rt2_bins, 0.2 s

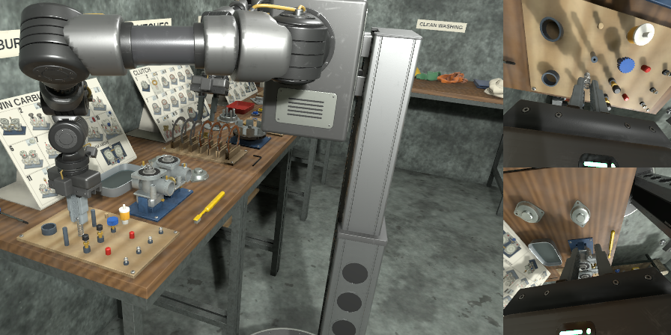R 380 -204 1049, 0 34 -94, -100 0 0, 28. L 535 246 909, 0 0 -100, -99 13 0, 12. Base. Camera -20 986 1428, 18 -90 -40, -97 -23 6

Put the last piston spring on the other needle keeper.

0 128 128 128 128 128 128 191 128 127 141 128 128 128 255 128 128 128
